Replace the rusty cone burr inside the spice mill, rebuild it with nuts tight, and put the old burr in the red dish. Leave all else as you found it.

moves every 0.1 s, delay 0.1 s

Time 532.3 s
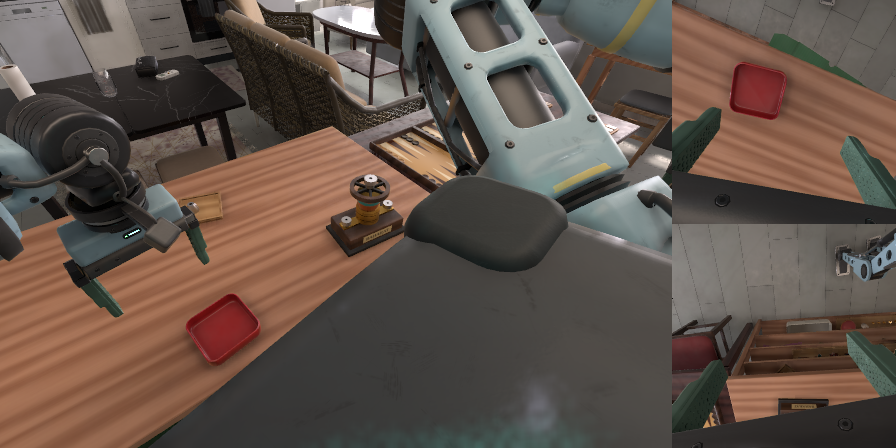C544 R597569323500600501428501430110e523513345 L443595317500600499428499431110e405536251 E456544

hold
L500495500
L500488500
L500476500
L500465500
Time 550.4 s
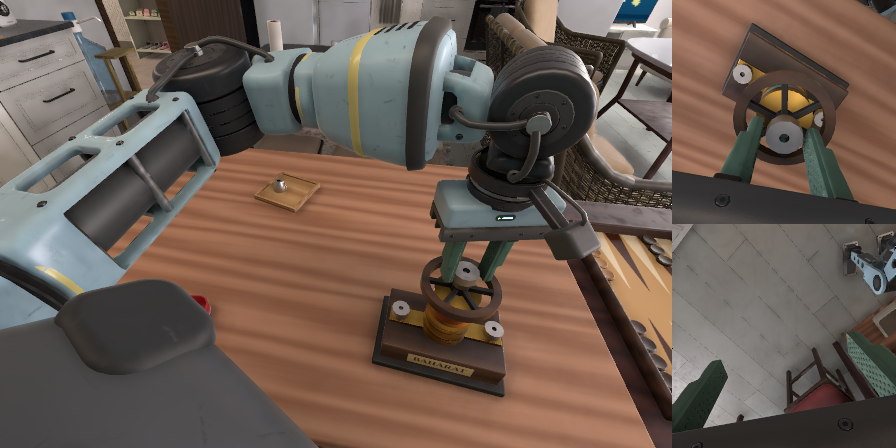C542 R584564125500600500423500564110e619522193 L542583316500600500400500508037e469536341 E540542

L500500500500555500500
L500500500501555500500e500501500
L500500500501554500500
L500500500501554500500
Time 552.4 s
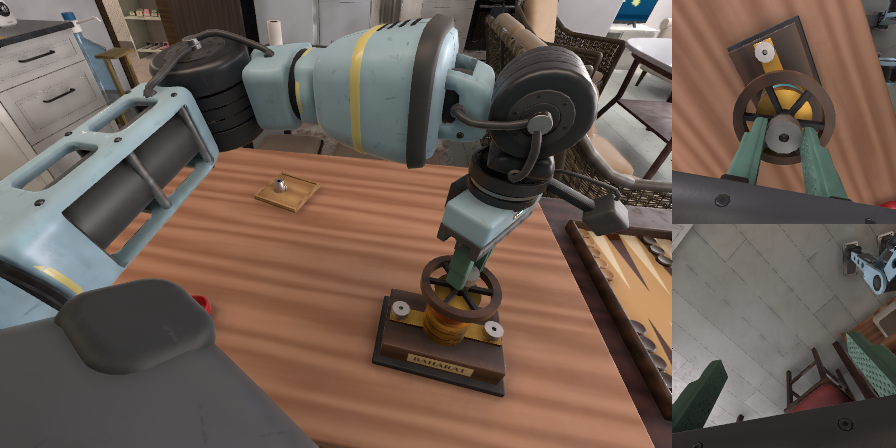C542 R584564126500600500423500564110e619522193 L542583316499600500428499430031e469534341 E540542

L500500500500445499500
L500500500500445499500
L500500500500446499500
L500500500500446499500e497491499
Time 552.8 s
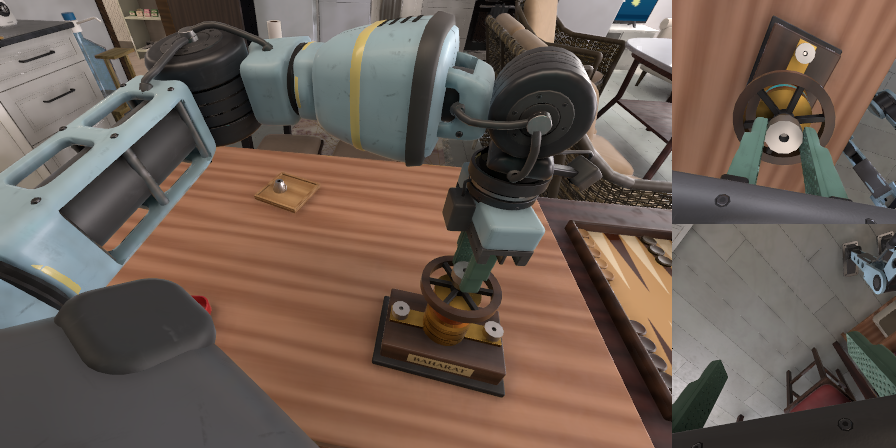C542 R584564126500600500423500564110e619522193 L542583316499600500502500400031e469532340 E540542

L500499500500445499500
L500499500500445500500
L500499500499446500500
L500499500499446499500
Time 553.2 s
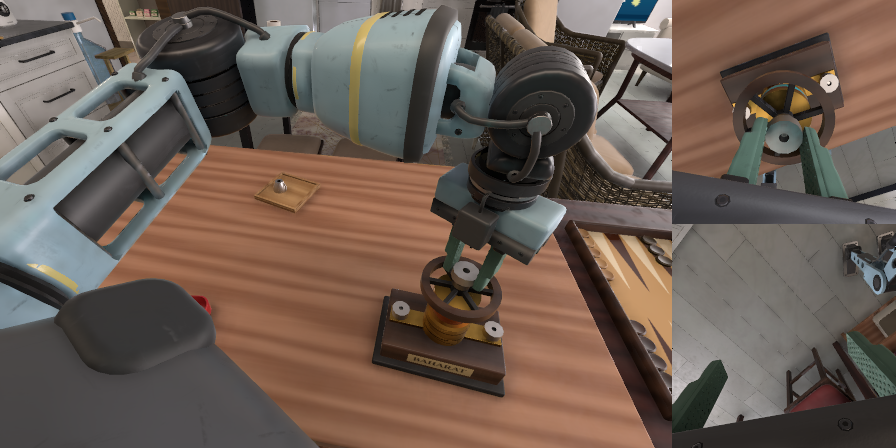C542 R584564126500600500423500564110e619522193 L542583316500600500574500433031e468529340 E540542

L500499500499445499500
L500499500499445499500e499491498
L500499499499446499500
L500499499499446499500
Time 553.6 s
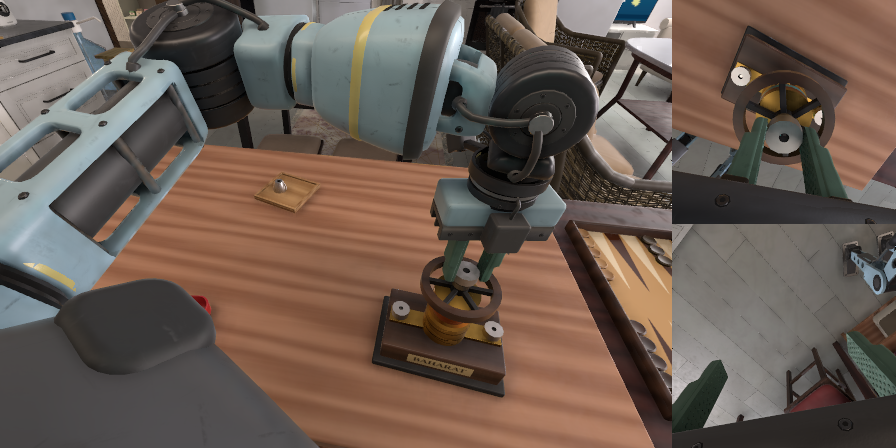C542 R584564126500600500423500564110e619522193 L542583316499600500600501508031e468526339 E540542

L500499499500445499500
L500499499500449499500
L500499500500468499500
hold
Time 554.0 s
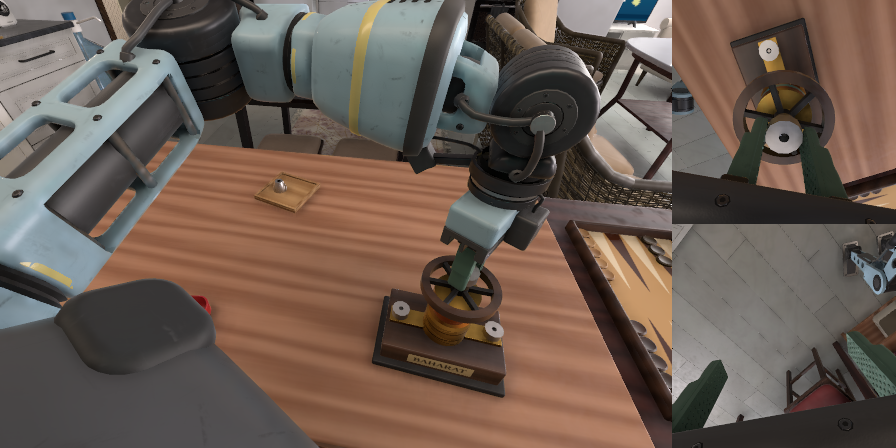C542 R584564125500600500423500564110e619522193 L542583316499600500568501574031e468524338 E540542

hold
L500499499500500499500
hold
L500499499500504499510
L500499499500523499506e499499500
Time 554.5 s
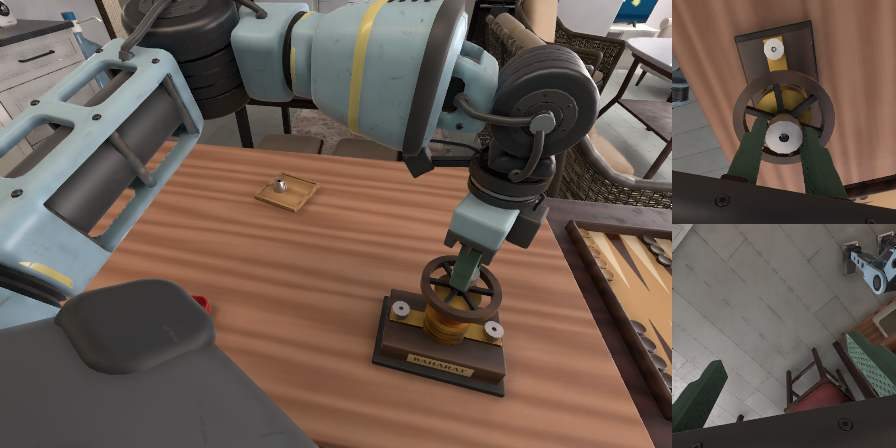C542 R584564125500600500423500564110e619522193 L542583316499600500565501576031e468523338 E540542

L500500500500543500500
L500501501501552500500
L500501501501554500500
L500500500500555500500
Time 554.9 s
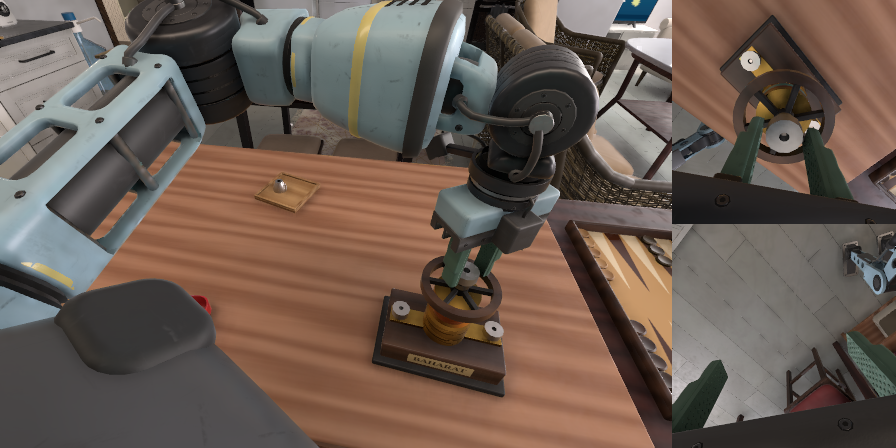C542 R584564126500600500423500564110e619522193 L542583316500600500597500524037e468525339 E540542

L500500500500555500500
L500500500501554500500
L500500500501554500500e499503501
L500500500500554500500
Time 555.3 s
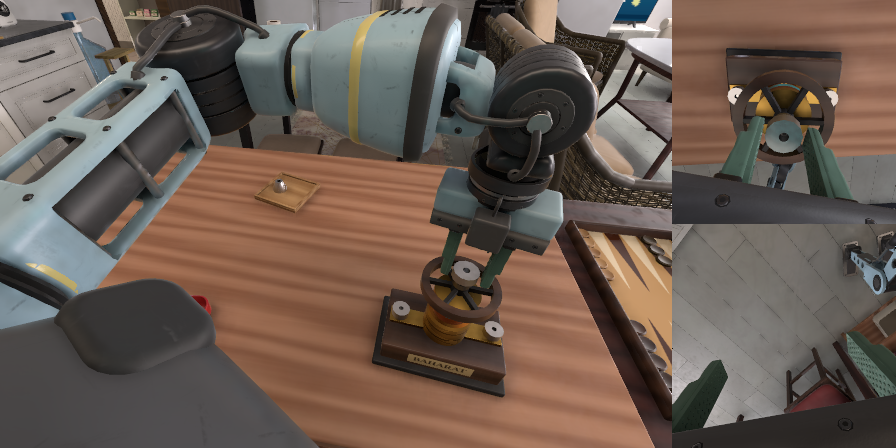C542 R584564126500600500423500564110e619522193 L542583316500600500584500445037e468529340 E540542

L500500500500554500500
L500501500501555500500
L500500500501555500500
L500500500500554500500e502504500
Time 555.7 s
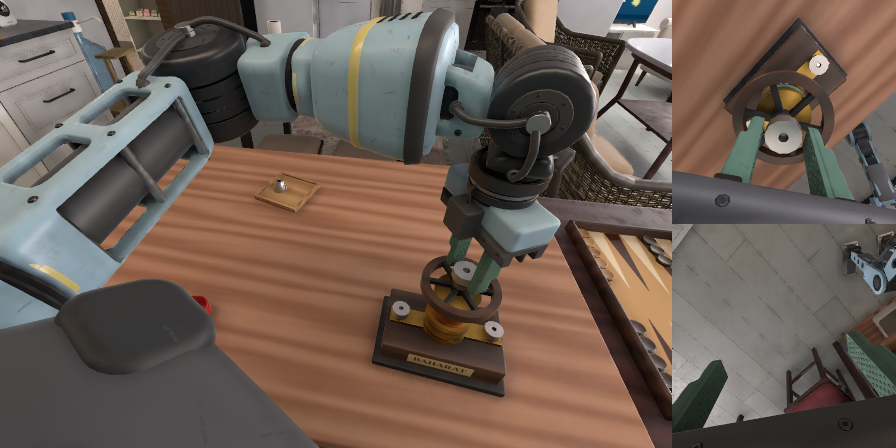C542 R584564126500600500423500564110e619522193 L542583316500600500518500402037e468531340 E540542

L500500500500554500500
L500500500501554500500
L500500500501554500500
L500500500500555501500e502504500
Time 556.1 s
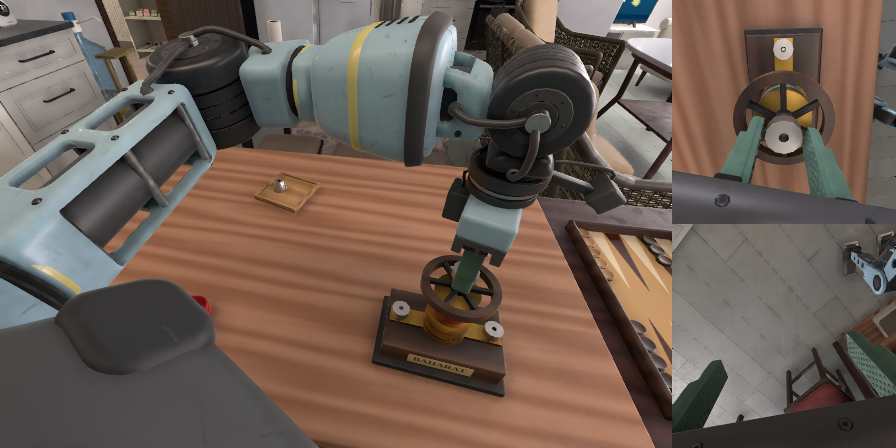C542 R584564125500600500423500564110e619522193 L542583316500600500441500419037e469533341 E540542

L500500500500555501500
L500500500500554500500
L500500500501554500500
L500500500501555500500e500500500
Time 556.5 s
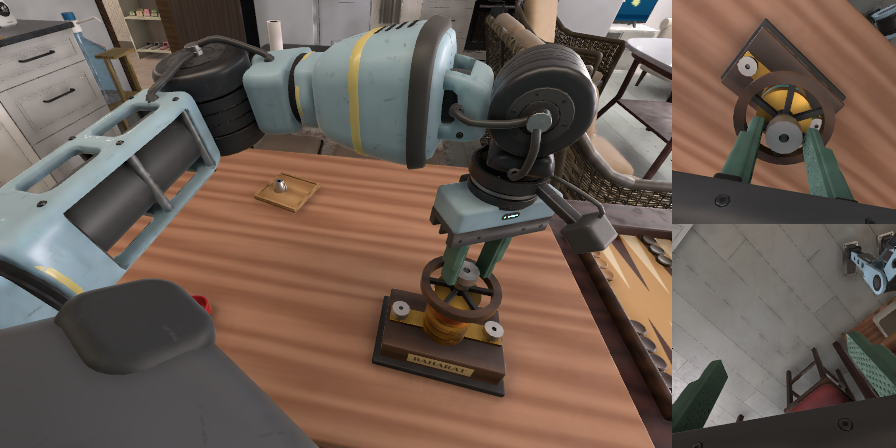C542 R584564125500600500423500564110e619522193 L542583316500600500401500488037e469536341 E540542

L500500500500555500500
L500500500500554500500
L500501500500554500500
L500500500501554500500
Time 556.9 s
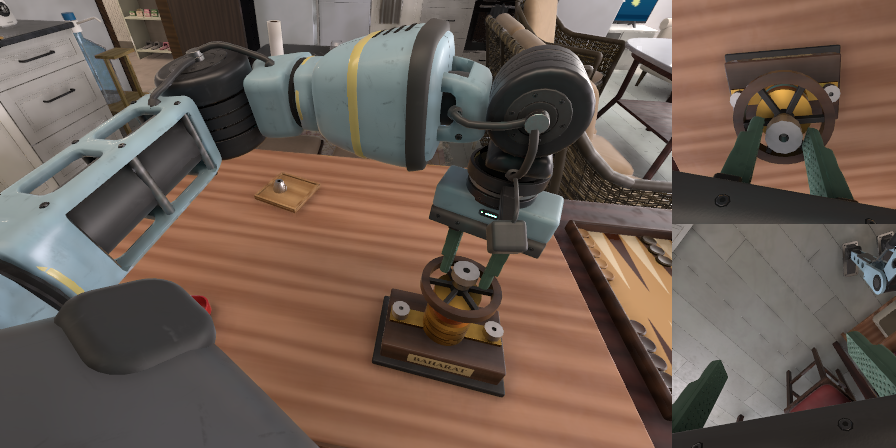C542 R584564126500600500423500564110e619522193 L542583316500600500423500564037e469537341 E540542

L500500500501554500500
L500500500501555501500e500500500
L500500500500548501463
L500500500500509500500
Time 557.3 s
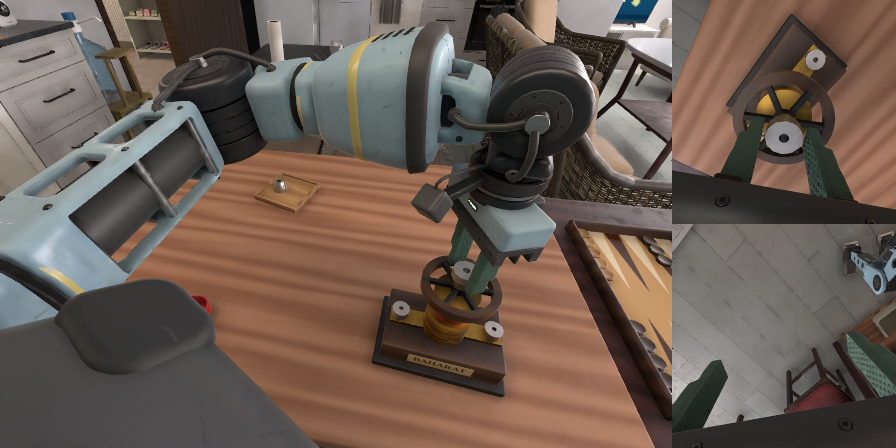C542 R584564126500600500423500564110e619522193 L542583316500600500493500600037e469539341 E540542

L500500500500468500500
L500500500500449500500
L500500500499446500500
L500500500499446499500e498494500
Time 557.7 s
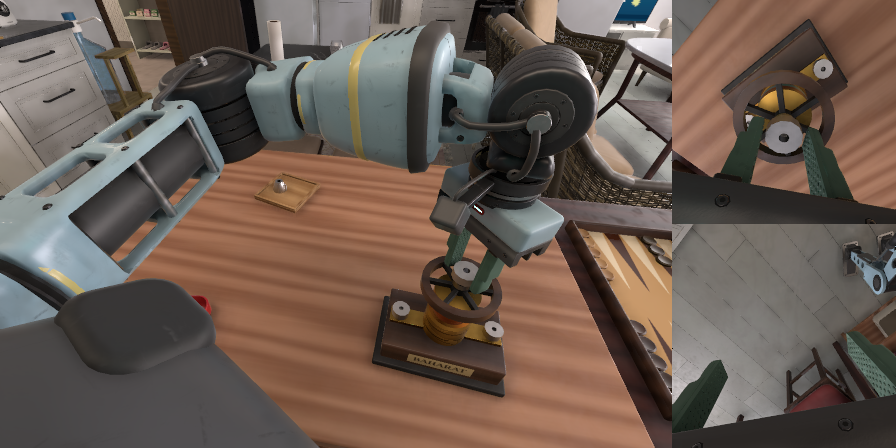C542 R584564126500600500423500564110e619522193 L542583316500600500451500587033e470538341 E540542

L500499500500446499500
L500499500500446500500
L500499500499445500500
L500499500499445499500
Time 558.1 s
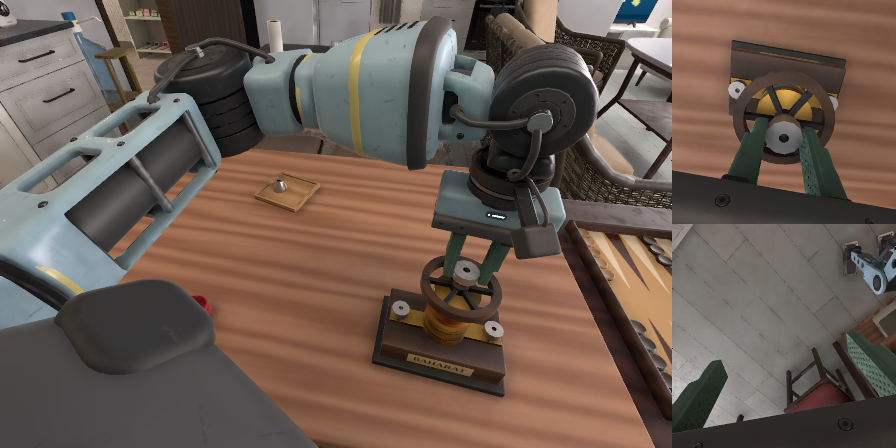C542 R584564125500600500423500564110e619522193 L542583316499600500403499525030e469536341 E540542

L500499500500446499500
L500499500500446499500e497493500
L500499500500445499500
L500499500500445499500
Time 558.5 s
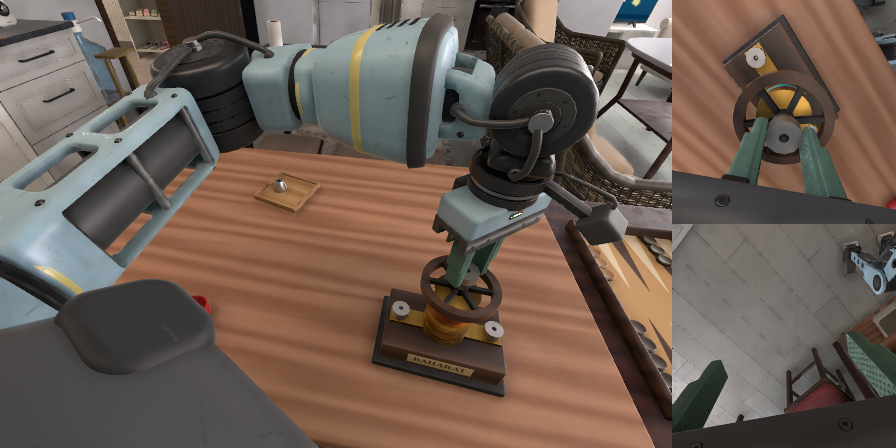C542 R584564125500600500423500564110e619522193 L542583316499600500416499446030e469534341 E540542

L500499500500446499500
L500499500500446499500e498492498
L500499500500445499500
L500499500500445499500
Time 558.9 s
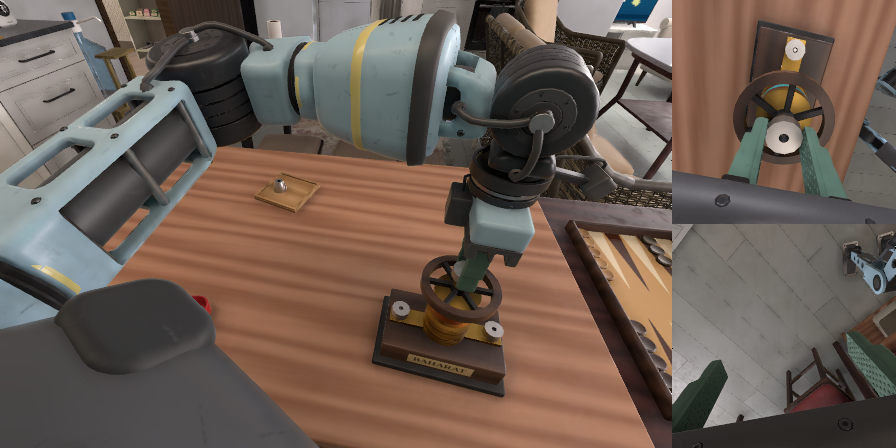C542 R584564126500600500423500564110e619523193 L542583316499600500481500402030e469532340 E540542

L500499500500446499500
L500499500500446499500
L500499500500445499500e498493499
L500499499500445499500
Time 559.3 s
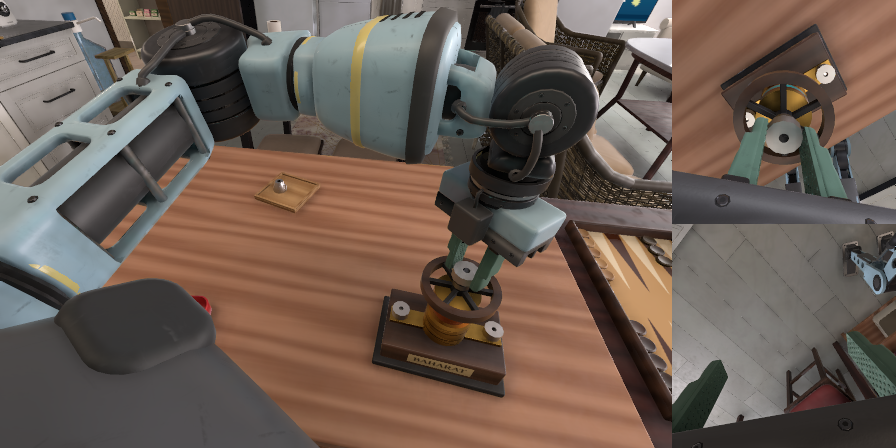C542 R584564126500600500423500564110e619522193 L542583316499600500558500419030e469531340 E540542

L500499499499446499500
L500499499499446499500e498493499
L500499499499445499500
L500499499499445499500
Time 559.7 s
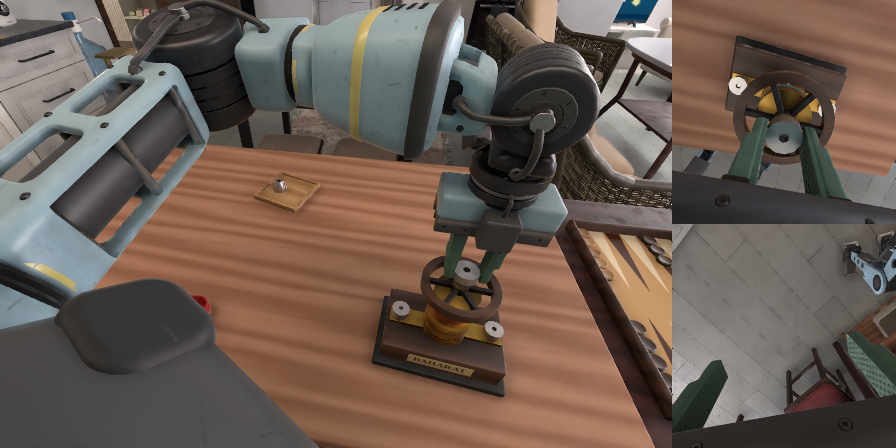C542 R584564125500600500423500564110e619523193 L542583316499600500599501487030e468527339 E540542

L500499499500446499500e498491498
L500499499500446499500
L500499499500449499500
L501499499500468499500
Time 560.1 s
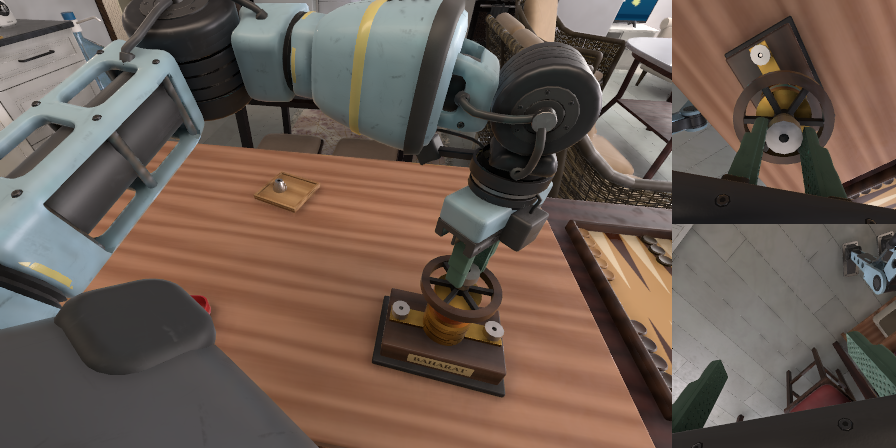C542 R584564125500600500423501564110e619522193 L542582316499600500578501563030e468524338 E540542

hold
L501499499500498499500
hold
hold
